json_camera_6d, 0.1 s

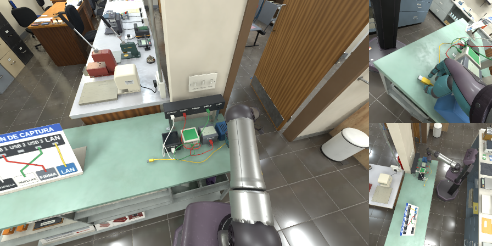R 298 140 941, 4 70 72, -88 36 -30, 13, tips 15 27 124, 15 67 126, 6 44 74, -10 40 66, -21 39 59. Base. Camera 1685, 0 -64 -77
{"arm": {"position": [0.298, 0.140, 0.941], "rotation": [0.470, 0.619, -0.629, -0.882, 0.361, -0.303], "gripper": 0.013, "thumb": [0.015, 0.027, 0.124], "index": [0.015, 0.067, 0.126], "middle": [0.006, 0.044, 0.074], "ring": [-0.010, 0.040, 0.066], "little": [-0.021, 0.039, 0.059]}, "base": [0.000, 0.000, 0.000]}

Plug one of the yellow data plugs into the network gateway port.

{"arm": {"position": [0.298, 0.144, 0.946], "rotation": [0.467, 0.623, -0.627, -0.883, 0.361, -0.299], "gripper": 0.013, "thumb": [0.015, 0.027, 0.124], "index": [0.016, 0.067, 0.126], "middle": [0.006, 0.044, 0.075], "ring": [-0.010, 0.041, 0.066], "little": [-0.021, 0.039, 0.059]}, "base": [0.000, 0.000, 0.001]}
